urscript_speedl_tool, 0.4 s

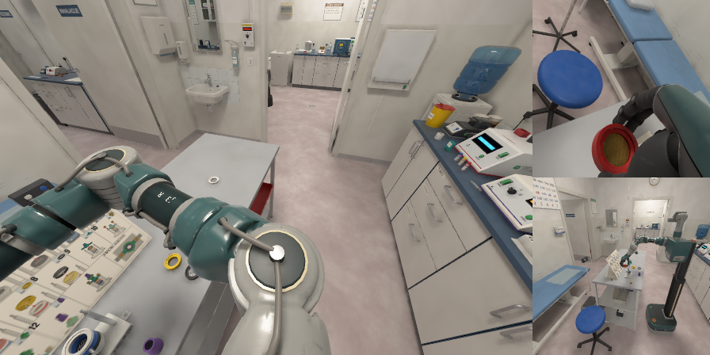R -513 451 -78, 0 100 -1, -95 0 -31, 49, tips 15 14 125, 24 78 126, 6 78 125, -10 43 56, -22 42 51. Base. Head -83 41. Camera 1529, 0 66 75, 100 0 0

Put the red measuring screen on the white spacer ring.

speedl(in_tool([0.000, 0.000, 0.000, 0.00, 0.00, 0.00]), a=5)
rq_move(163)
set_thumb([0.000, 0.000, 0.000])
set_index([0.000, 0.000, 0.000])
set_middle([0.000, 0.000, 0.000])
set_ring([0.000, 0.000, 0.000])
set_little([0.000, 0.000, 0.000])
set_base([-0.066, -0.194, -0.022])
set_head([0.00, 0.00])
